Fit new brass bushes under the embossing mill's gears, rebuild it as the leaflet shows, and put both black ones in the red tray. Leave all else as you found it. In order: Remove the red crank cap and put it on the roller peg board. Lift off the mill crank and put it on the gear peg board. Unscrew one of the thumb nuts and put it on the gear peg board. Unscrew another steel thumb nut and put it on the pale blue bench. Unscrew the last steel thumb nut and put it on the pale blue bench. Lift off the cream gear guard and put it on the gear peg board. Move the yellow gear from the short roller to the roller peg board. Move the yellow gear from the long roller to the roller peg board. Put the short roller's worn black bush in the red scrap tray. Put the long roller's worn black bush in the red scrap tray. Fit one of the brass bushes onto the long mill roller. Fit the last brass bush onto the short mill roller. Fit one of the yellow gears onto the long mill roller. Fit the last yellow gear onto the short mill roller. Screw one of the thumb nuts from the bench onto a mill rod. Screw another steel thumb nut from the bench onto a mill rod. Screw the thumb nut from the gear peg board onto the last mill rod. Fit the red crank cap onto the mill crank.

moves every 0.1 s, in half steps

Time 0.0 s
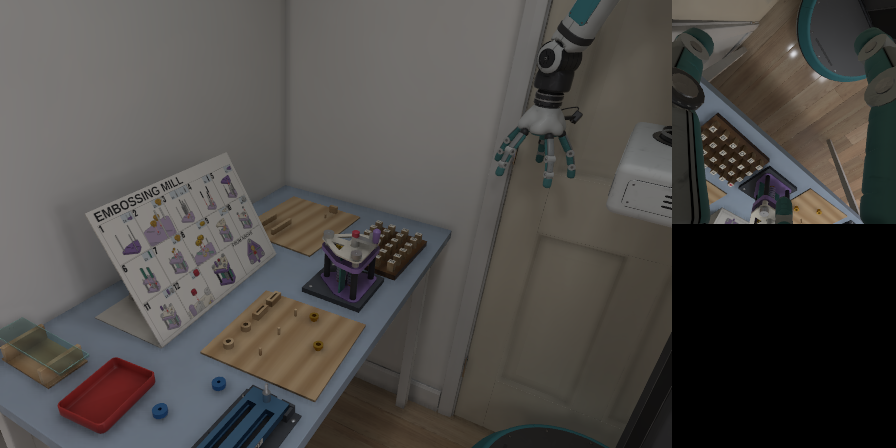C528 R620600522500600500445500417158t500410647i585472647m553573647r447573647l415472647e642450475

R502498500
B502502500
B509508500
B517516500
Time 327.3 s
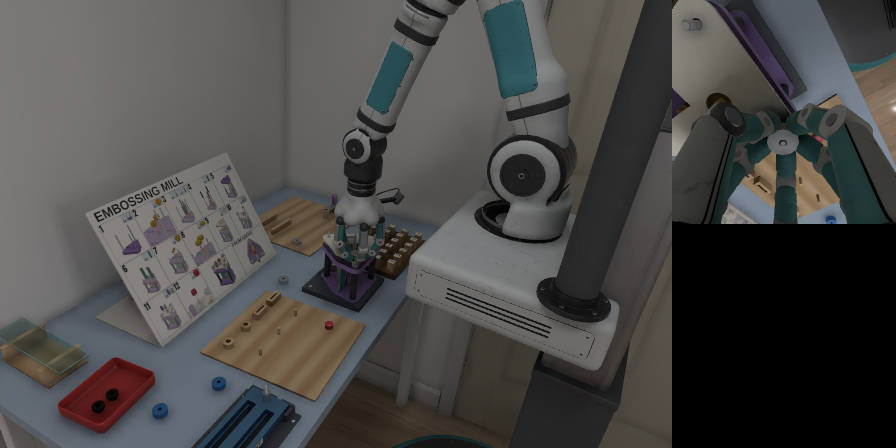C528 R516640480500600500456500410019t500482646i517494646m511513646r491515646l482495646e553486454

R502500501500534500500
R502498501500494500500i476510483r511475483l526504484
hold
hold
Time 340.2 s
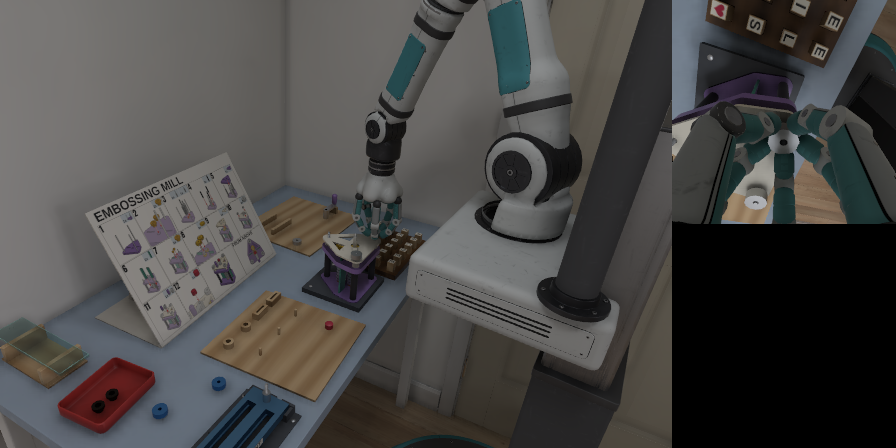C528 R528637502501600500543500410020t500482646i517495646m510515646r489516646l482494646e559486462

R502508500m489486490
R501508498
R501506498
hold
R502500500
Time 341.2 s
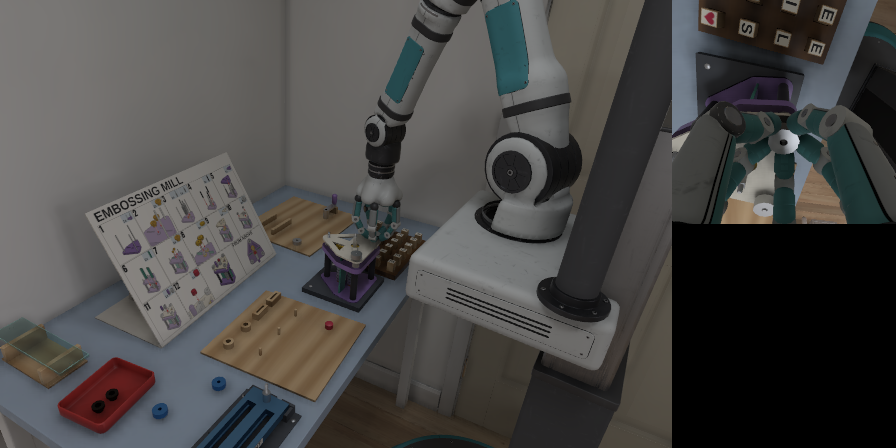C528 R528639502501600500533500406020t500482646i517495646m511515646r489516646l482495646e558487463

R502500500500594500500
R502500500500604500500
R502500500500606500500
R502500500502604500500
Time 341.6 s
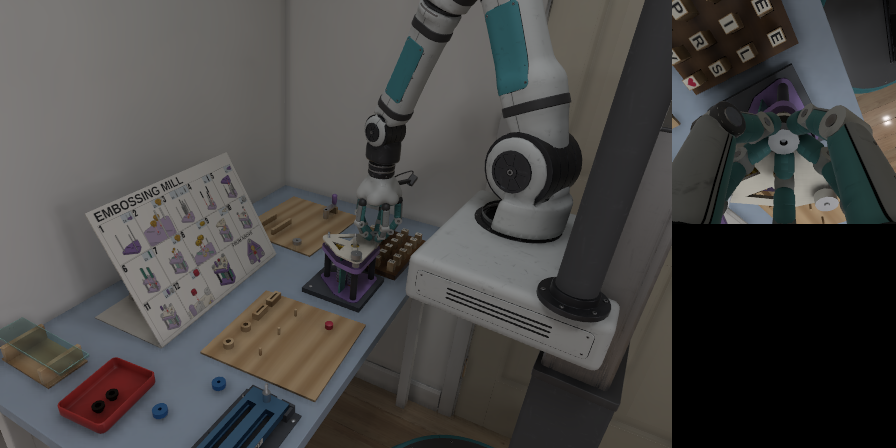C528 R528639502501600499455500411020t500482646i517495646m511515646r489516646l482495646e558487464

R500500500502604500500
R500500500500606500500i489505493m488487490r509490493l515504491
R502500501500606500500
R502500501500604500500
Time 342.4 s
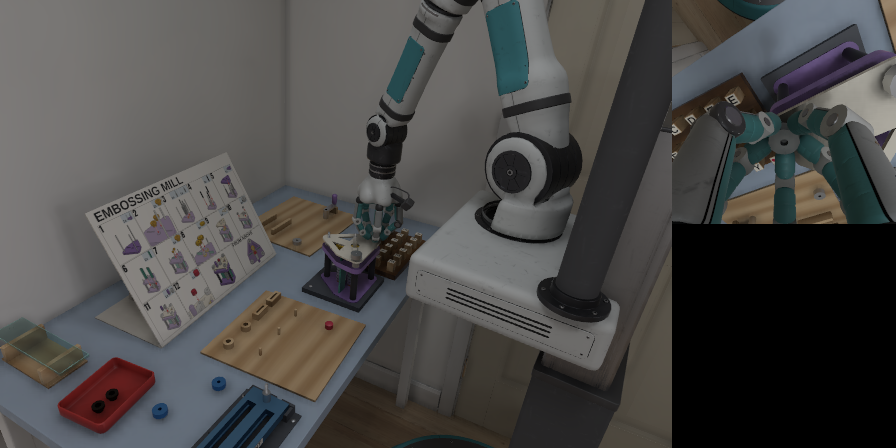C528 R528639501500600500407500538020t500482645i517495646m511515646r490516646l483494646e559487464

R502500501500604500500
R502500501500604500500
R502500501500606500500
R502500501500604500500
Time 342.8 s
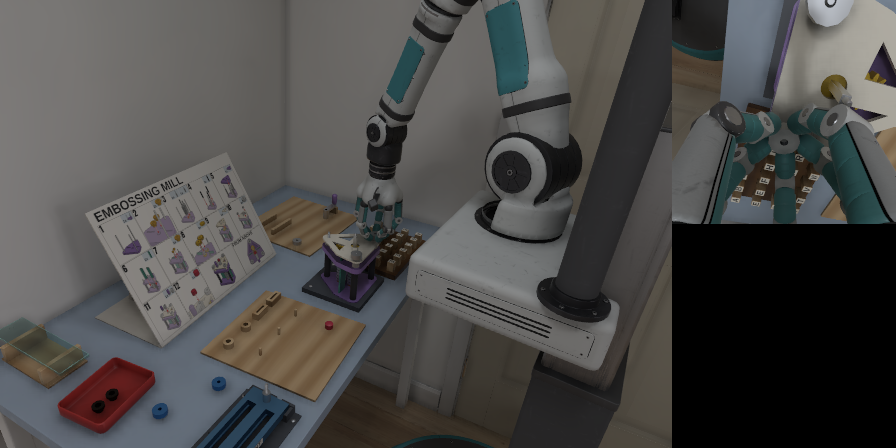C528 R528639502500600500462500593020t500482646i517495646m511515646r490516646l483494646e559487463

R502500501500602500500i489505494m487486489r507489493l514505492
R502500501500602500500
R502500500500600500500
R502500500500600500500
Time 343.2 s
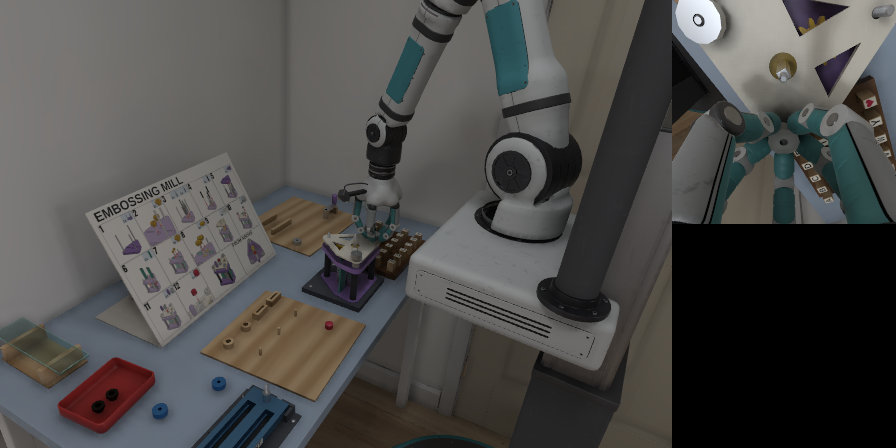C528 R528639502500600500546500589020t500482646i517495646m511515646r489515646l483494646e558487463

R502500500500600500500
R502500500500600500500
R504500499500600500500
R502500500500600500500r508490494
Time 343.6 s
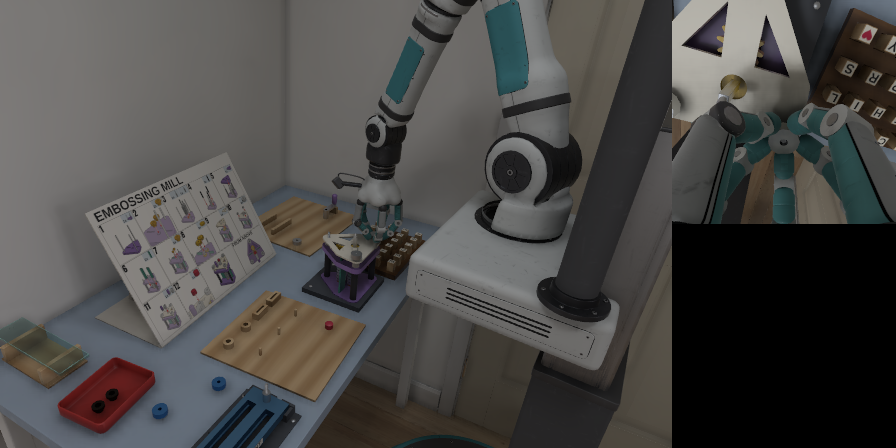C528 R528639502500600500591500541020t500482646i517495646m511515646r489515646l483494646e558487463

R502500500500600500500
R502500500500602500500
R502500500500596500500t500507497i492504497m491490493r506493496l510503495
R502500500500580500500t500502499i498501499m497497498r502498499l503501499
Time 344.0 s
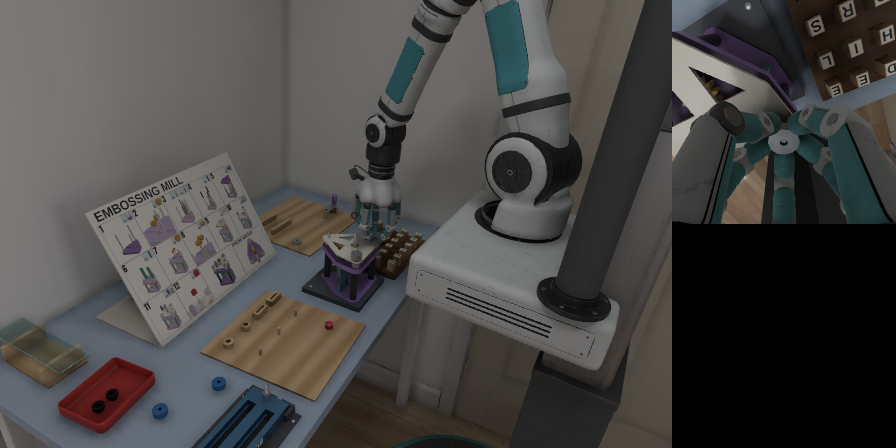C528 R528639502500600500594500467020t500482646i517495646m511515646r489515646l483494646e558487463

R502500500500554500500t500499500i501500500m500501500r499500500l499500500
R502500500500506500500
R502500500500460500500t500499500m500501500r499500500
R502500500500426500500i501500500r500501500l499500500
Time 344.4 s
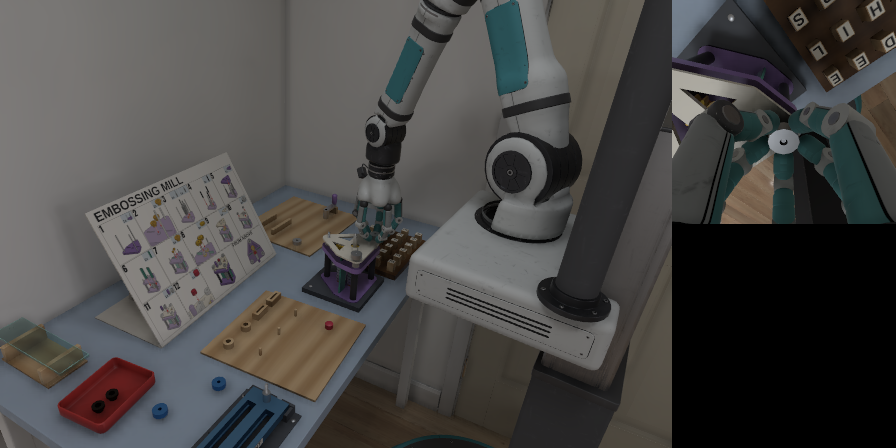C528 R528639502501600500587500451024t500480646i519495647m511517647r487516646l481494646e558487463

R502500500500406502500t500497499i503499499m502502499r499503499l497499499
R502500500500400502500t500497499i504498499l497499499
R502498500500400500500m502502500r499502500
R502498500500400500500t500498501i503499501m502502501r499501501l498499501
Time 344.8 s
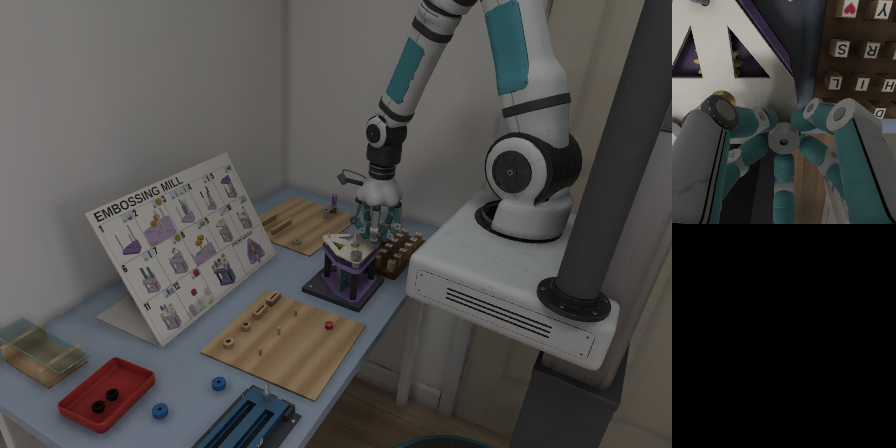C528 R528639501500600500598500522029t500477645i522493646m513518646r487519646l478493645e558487463

R502498501500400500500r499501501
R502498501500400500500t500499501i501499501
R500498500500400500500m501501500l499500500
R502500500500400502500t500499500
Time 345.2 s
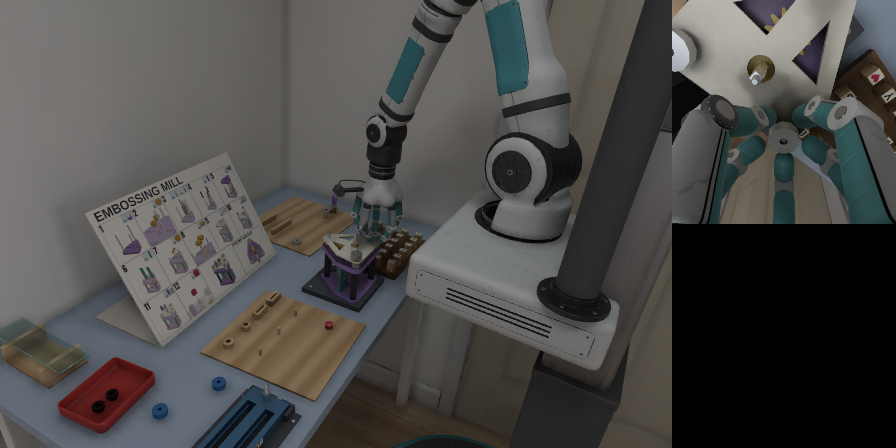C528 R528639502500600500555500583032t500476646i524492647m514520647r486519646l477492646e558487463

R502500500500400500500
R502498500500398500500r499501500
R500498500498396500500
R502500500500396500500
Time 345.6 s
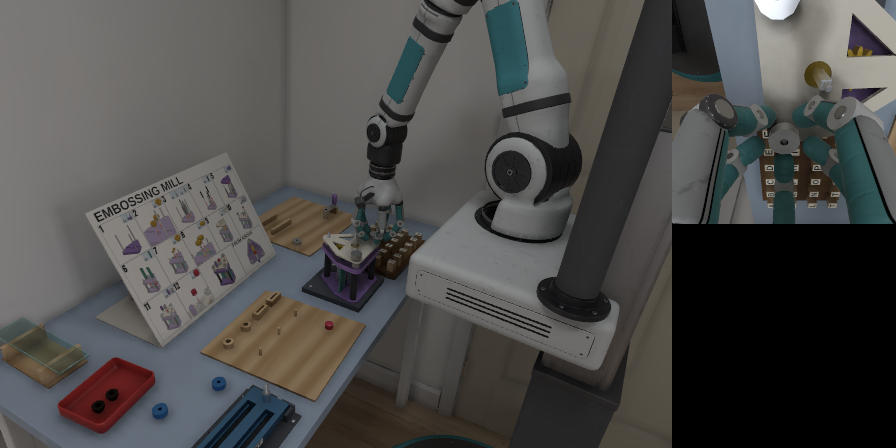C528 R528639502499600500482500598034t500475646i524492647m515520646r485520646l476492646e558487464

R502500501500396500500
R502498500500396500500
R502498500500394500500
R502498500500394500500
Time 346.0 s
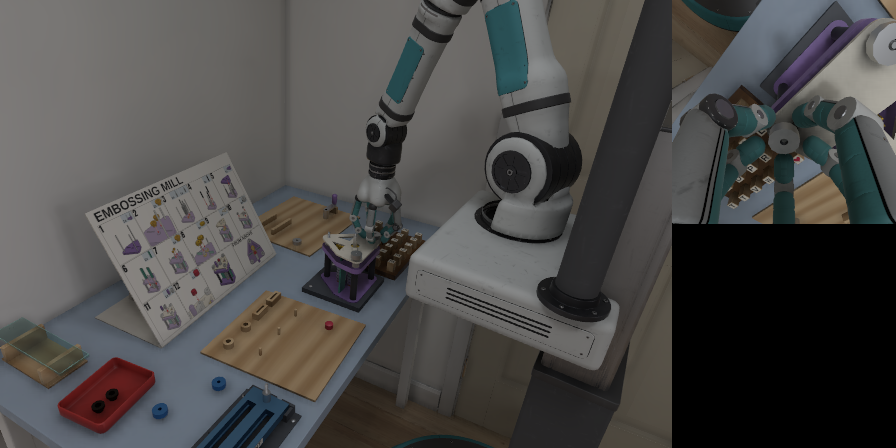C528 R528639502500600500417500556034t500475646i524492647m515520646r485520646l476492646e558487464

R502500500500396500500
R502500500500396500500
R502498500500394500500
R502498500500394500500
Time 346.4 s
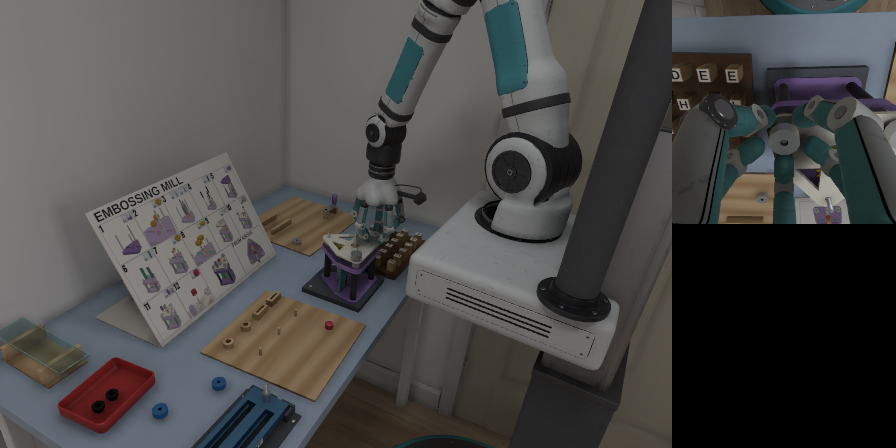C528 R528639502500600499402500479034t500475646i524492647m515520646r485520646l476492646e558487464

R502498500500396500500
R502500500500396500500
R502500500500396500500
R502498500500394500500
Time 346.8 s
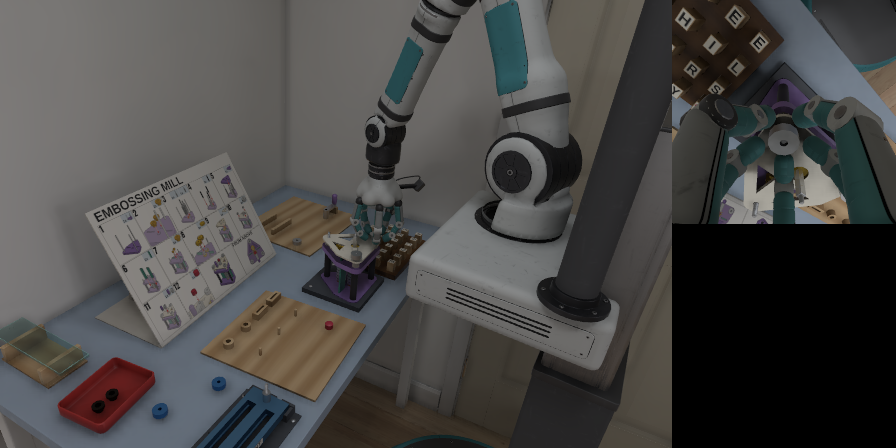C528 R528639502501600500446500416034t500475646i524492647m515520646r485520646l476492646e558487464

R502498500500394500500
R502498500500396500500
R502500500500404500500t500502500i497501500m498498500r501498500l502501500
R502498500500422502500t500504500i495502500m497496500r503496500l504501500
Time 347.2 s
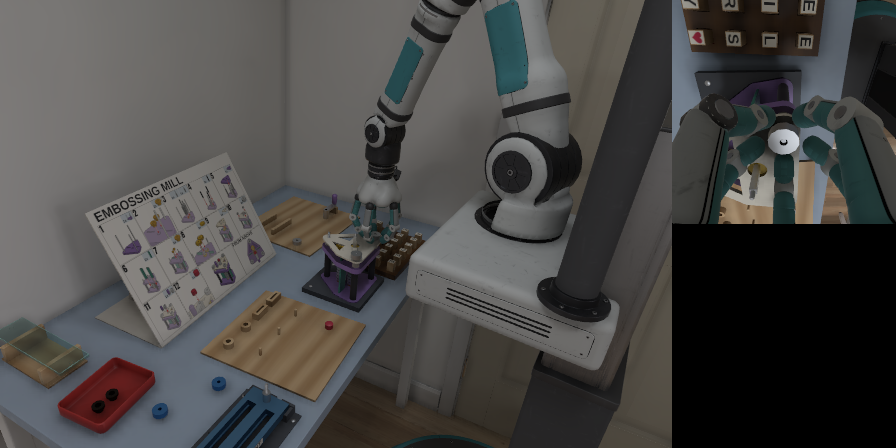C528 R528639502501600500520500402033t500475646i523492647m514520647r485520646l476492646e558487464

R502498500500446502500t500504500i495502500
R502498501500474500500t500504500i495502500m497496500r503496500l504501500
Rt500504500i495502500m497496500r503496500l504501500
Rt500504500i494502499m497496500r503496500l504501500
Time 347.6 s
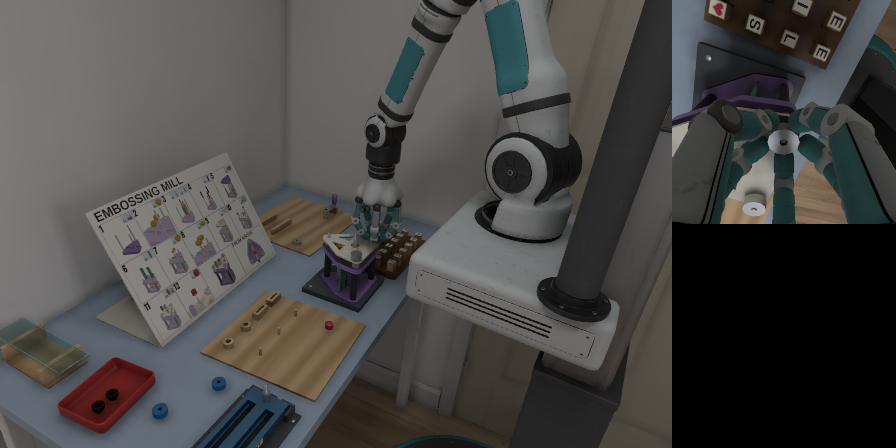C528 R528639502501600500544500410023t500480646i518494647m511516647r488516647l481494647e558487463

Rt500501500i497501499m499498499r501498499l501501500
R502500500500510500500t500504497i491502495m495493495r505493495l507502496
R502500500500530500500t500508495i486504492m492488492r508489492l513504493
R500500500500556500500t500510494i484505490m491487491r510487491l515505491
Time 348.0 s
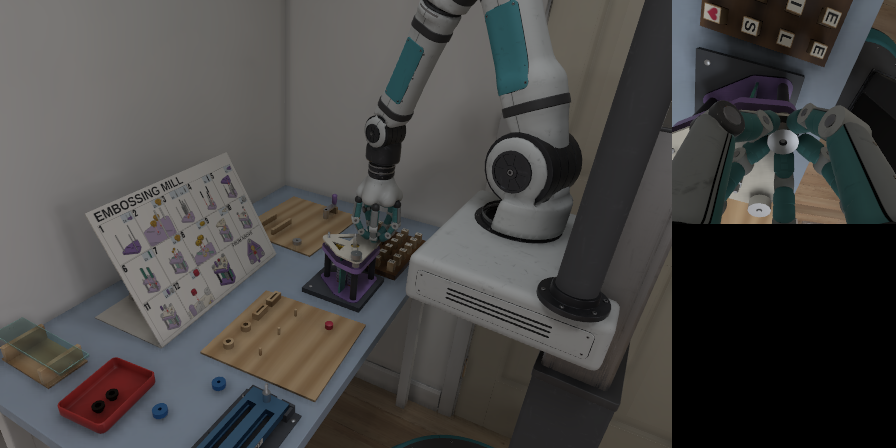C528 R528639502501600500535500406021t500481646i517494647m511514646r489515646l482494646e558487463

R500500500500582500500m491488492r509488492l514504492
R502498500500598500500i485506491
R502498500500604500500m490489492r507487492
R502498500500606500500l514502492
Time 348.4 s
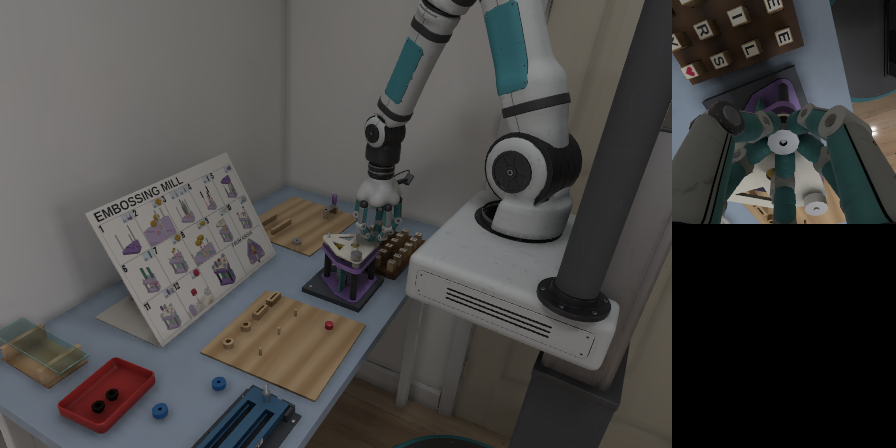C528 R528639502501600500467500406020t500481646i517494647m511514646r490515646l482495646e558487464

R502498501500606500500
R502498501500604500500
R502498501502604500500
R502498501502606500500
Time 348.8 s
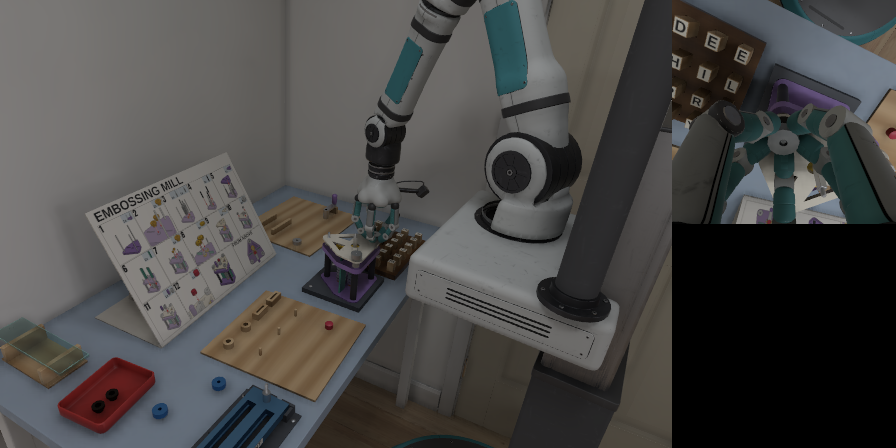C528 R528639502501600499409500458020t500482646i517495647m510514646r489515646l482494646e558487464

R502498500500606500500
R502498500500606502500
R502498501500604500500
R502498501500604500500
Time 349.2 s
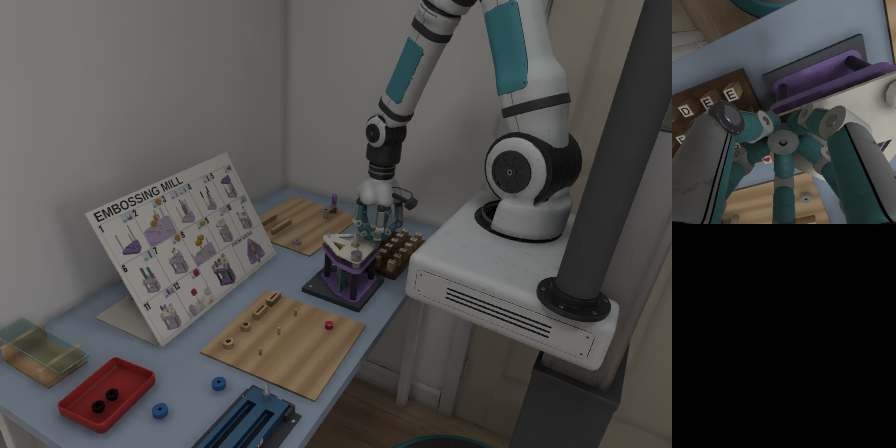C528 R528639502500600499407500536020t500481646i517495647m510514646r489515646l482494646e558487464

R502498500500606500500
R502498500500606500500
R504498499500604500500
R504498499500604500500
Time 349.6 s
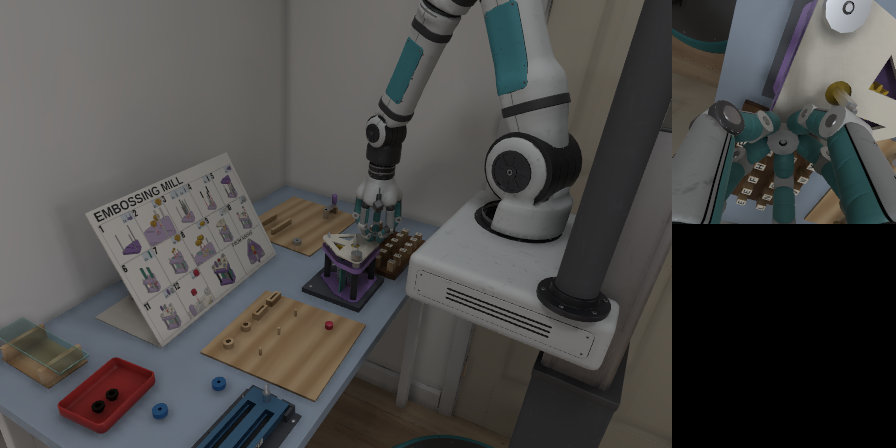C528 R528640502500600500460500592020t500481646i517495647m510514646r489515646l482494646e558487464

R504498499500604500500
R504498499500602500500
R502498500500600500500
R502498500500600500500
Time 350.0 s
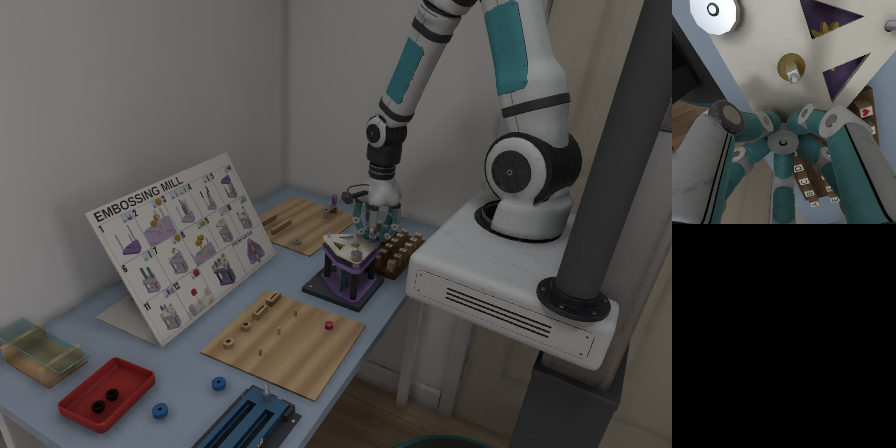C528 R528640502499600500527500596020t500481646i517495647m510514646r489515646l482494646e558487464

R504498499500600500500
R501498498500600500500
R501498498500602500500
R502498500500602500500
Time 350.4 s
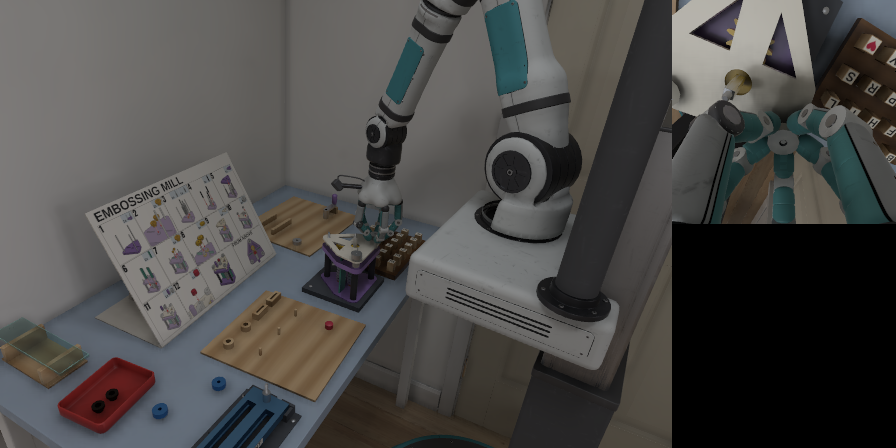C528 R528640502500600500590500543020t500481646i517495647m510514646r489515646l482494646e558487464

R501498498500600500500
R501498498500600500500
R502498500500600500500
R502498500500590500500t500505498i492503496m495494497r504494497l507501497
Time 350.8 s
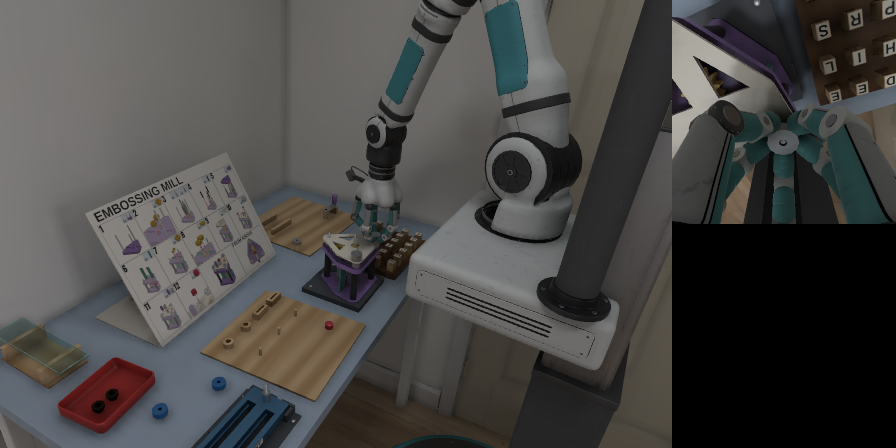C528 R528640502500600500595500469020t500481646i517495647m510514646r489515646l482494646e558487464

R502498500500572500500t500501500i500500501m500500501r501500500l501500500
Rt500499500i501500500m500501500r500501500l499500500
R502498500500486500500m500501499
R502500500500444500500t500499499i501500499m500501499r499500499l500499499
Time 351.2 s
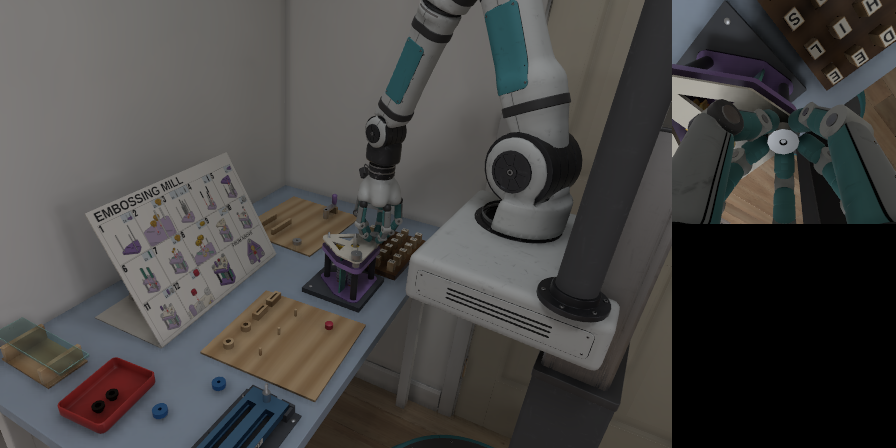C528 R528639502500600500584500446024t500480646i519494647m511516647r488516647l480494646e558487464

R502500500500416500500m501501499r499501499l499499499
R502498500500404500500t500496500i503499500m503502500r498503500l497499500
R502498500500400500500t500497500i503499500m502502500
R502498500500400502500t500498500
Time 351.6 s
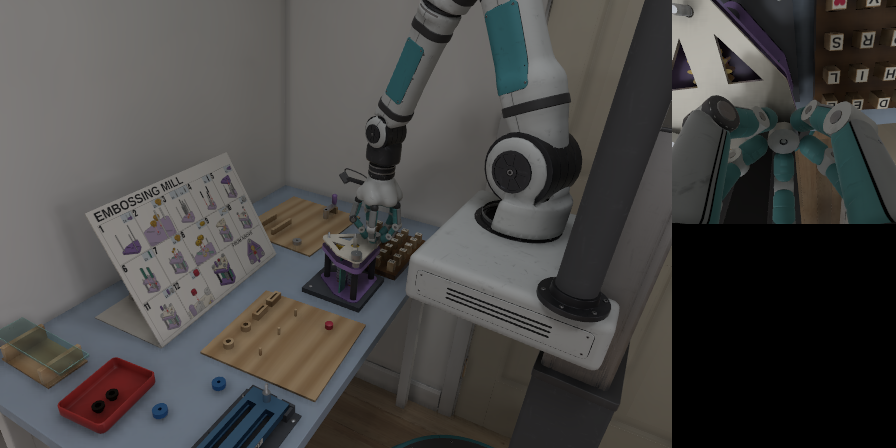C528 R528639502500600501599500511029t500477646i521494647m513518646r487518646l478492646e558487464

R502500500500400502500i503498499m501502500
R502500500500400500500t500499501i502499500m501502500r499501500l499500500
R500498500500400500500
R500498500500400500500
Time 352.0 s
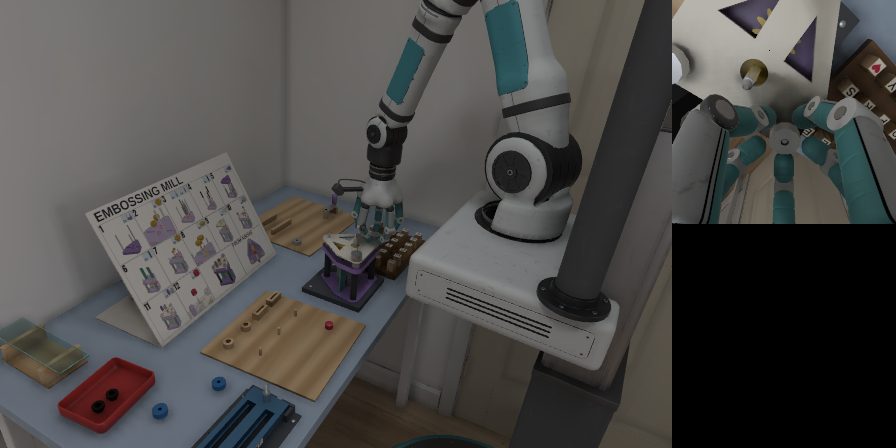C528 R528640502499600501564500577032t500475646i524493647m514520646r486520646l477492646e558487464

R502498501500400500500
R502500501500400500500l499500501
R502500500500398500500
R502498500500396500500
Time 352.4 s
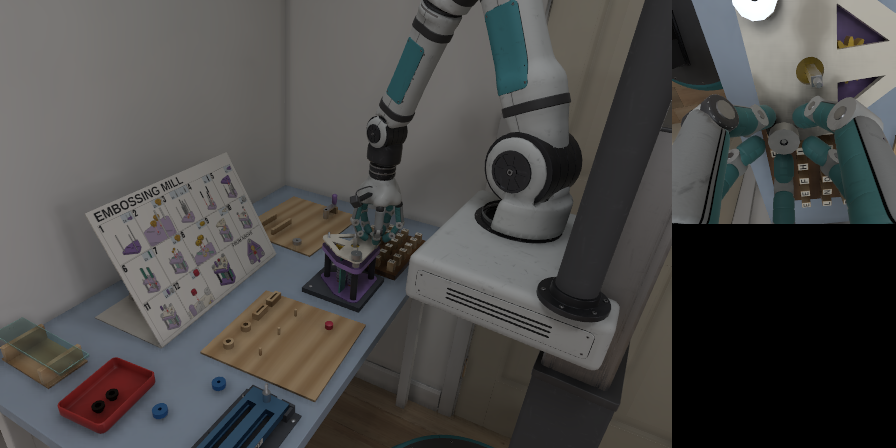C528 R528640502499600500503500600033t500475647i524493647m514520646r485520646l476492647e558487464

R502498500500396500500
R502498500500396500500
R502498500500394500500
R500498500500394500500
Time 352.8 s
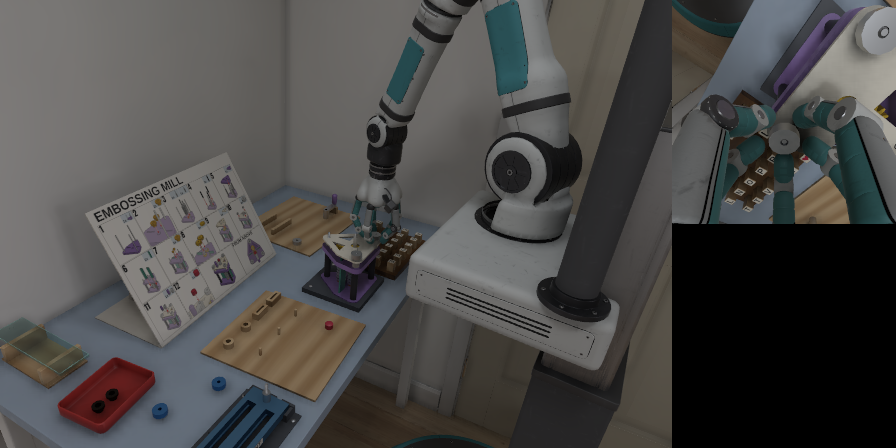C528 R528639502499600500431500572033t500475647i524493647m514520646r485520646l476492647e558487464

R502500500500396500500
R502500500500396500500
R502498500500394500500
R502498500500394500500
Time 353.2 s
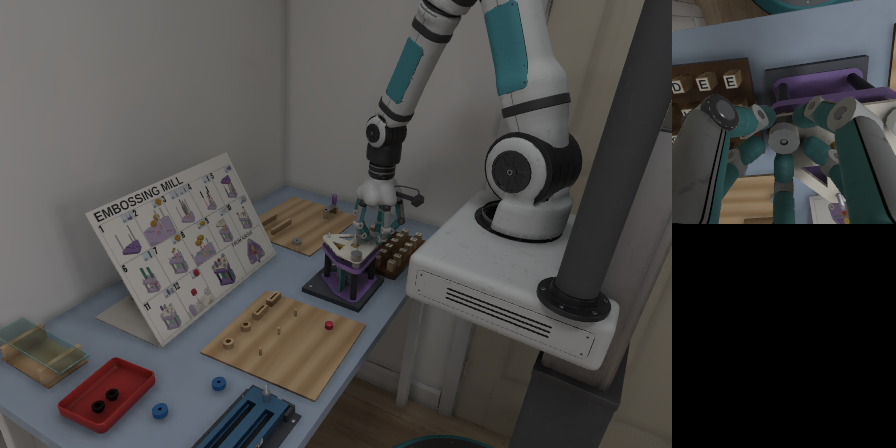C528 R528639502500600499400500491033t500475647i524493647m514520646r485520646l476492647e558487464

R502500500500396500500
R502500500500396500500
R502498500500394500500
R502498500500394500500
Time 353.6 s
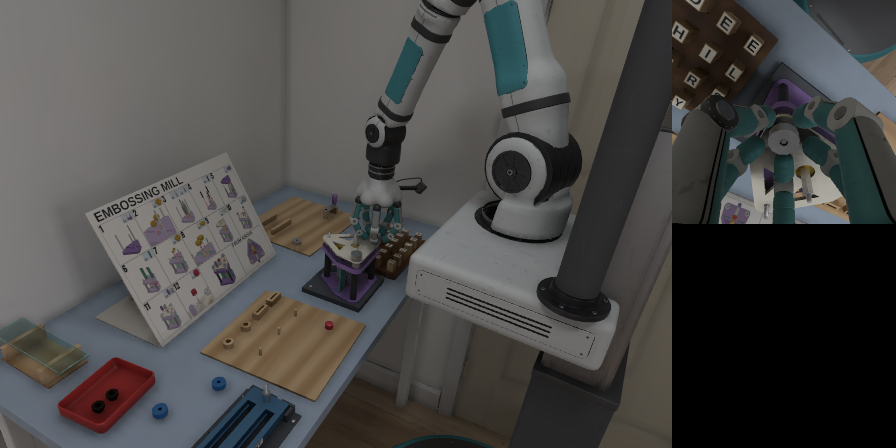C528 R528640502500600499429500429033t500475647i524493647m514520646r485520646l476492647e558487464

R502498500500396500500
R502498500500396500500
R502498500500396502500t500501500i499500500l502500500
R502500500500410502500t500504500i495501500m498497500r502497500l505502500
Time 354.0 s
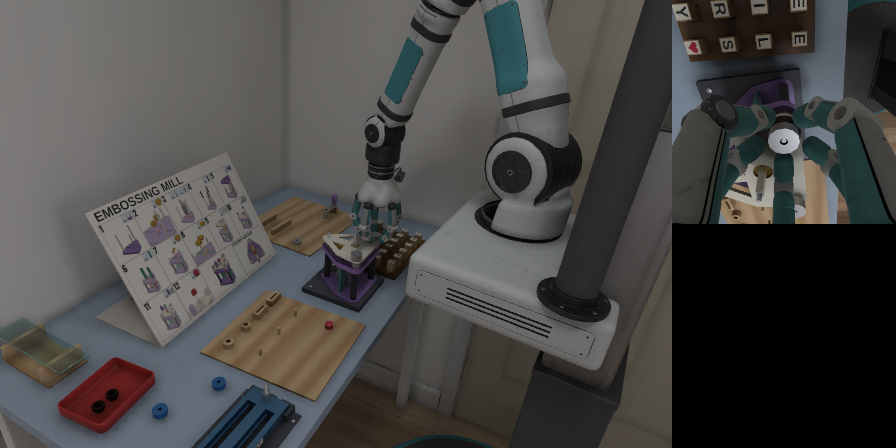C528 R528639502501600500501500400033t500475647i524493647m514520646r485520646l476492647e558487464

R502500500500432500500t500505500m498496500r503496500l506502500
R502498500500458500500t500505500i494502499m498496500l506502499
Rt500505500i494502499m497496500r503496500l506502499
Rt500501500i499500500m497496500r503496500l501500500
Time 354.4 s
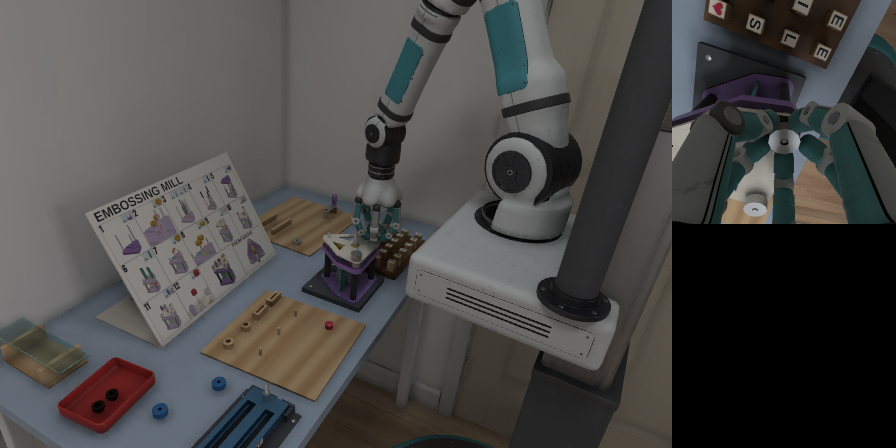C528 R528639502501600500544500410024t500480647i519494647m512517646r488516647l481494647e558487464

Rt500502499i498500499m499500499r501499499l502501499
R502500500t500506497i493502496m496495497r504495496l508503496
R502500500500516500500t500510495i487504493m493491494r507491494l514505493
R502498500500540500500t500512494i484505491m491488492r509488492l517505491
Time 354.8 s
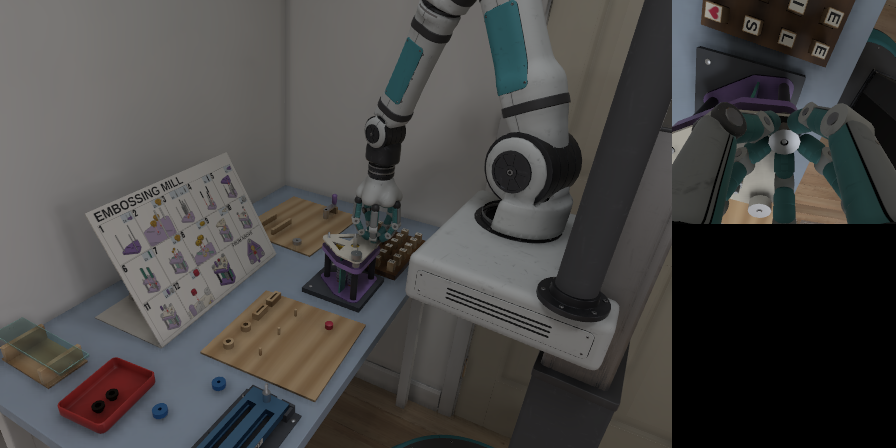C528 R528640502501600500535500406021t500482647i518494646m511515646r489515646l483495647e558487464

R502498500500568500500m491488492r508487492l516504491
R502498500500590500500
R502498500500602500500
R502498500500604500500
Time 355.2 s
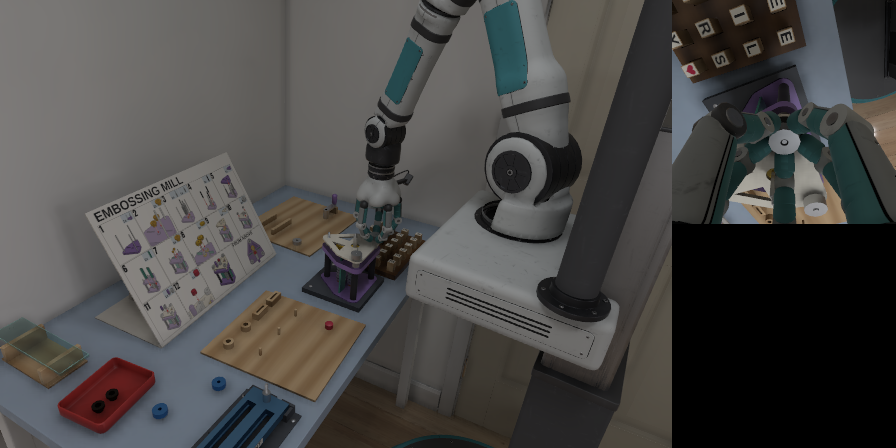C528 R528640502500600500468500405020t500482647i517494646m511515646r490515646l483495647e558487464

R502498500500604500500
R502498500500606500500
R502498500500606500500
R502498500500606500500
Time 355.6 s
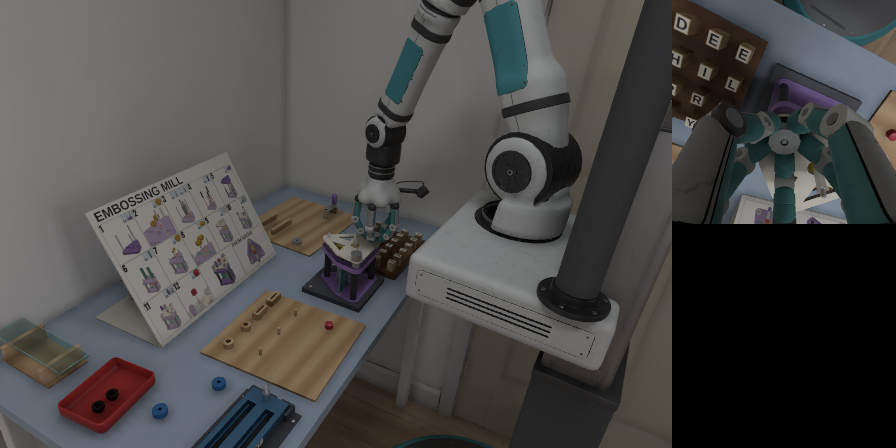C528 R528640502500600500410500456020t500482647i517494646m511515646r490515646l483495647e558487464

R502498500500606500500
R502498500500604500500
R502498500500604500500i486506492r507487492l516503491
R502498500500606500500
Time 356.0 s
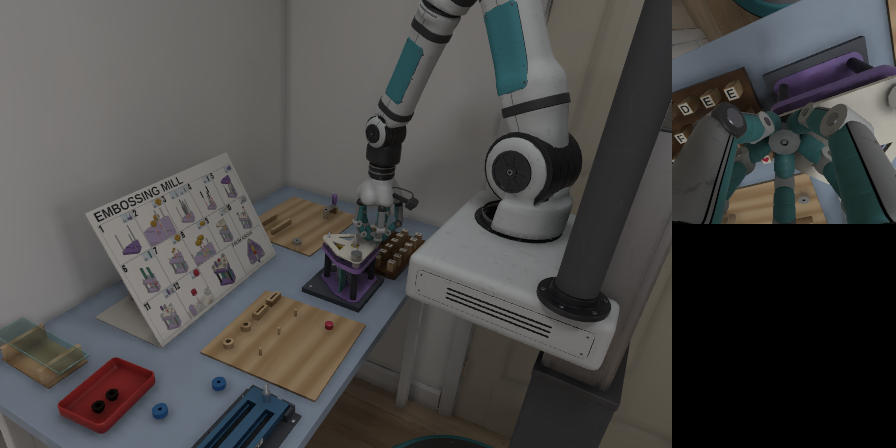C528 R528640502500600500406500534020t500482647i518494646m511515646r489515646l483494647e558487464

R502498500500606500500
R502498500500604500500
R502498500500604500500
R502498500500606502500
